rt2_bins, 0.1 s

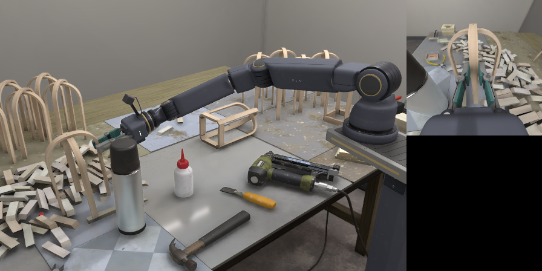R 510 592 208, -7 97 -23, 99 9 8, 16. Camera -546 820 736, 80 -42 -44, -47 -88 -1

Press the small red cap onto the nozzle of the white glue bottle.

0 129 126 128 128 128 128 255
